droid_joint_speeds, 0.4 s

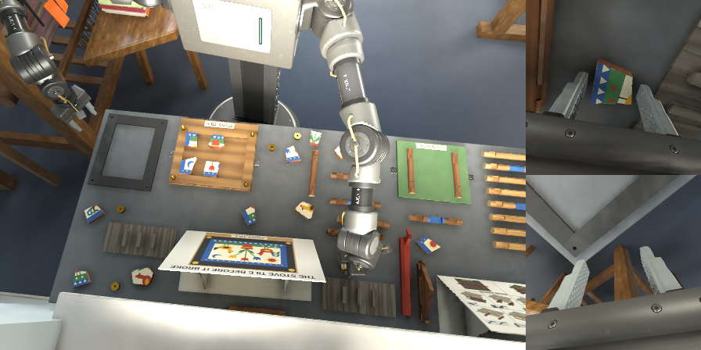R joints 116 71 -130 120 -73 -1 -115, 385 -473 122, 0 0 -100, 94 -34 0, 64. L joints 84 27 -129 31 -61 31 27, 643 477 21, 0 0 -100, 98 21 0, 61. Torso joints 687. Base. Camera 840 232 1179, -34 -7 -94, -21 98 1

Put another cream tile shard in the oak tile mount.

[0.00, 0.00, 0.00, 0.00, 0.00, 0.00, 0.00, 0.42, 0.00, -0.01, -0.01, -0.01, 0.00, 0.01, 0.00, 0.63, 0.000, 0.000, 0.000, 0.000]
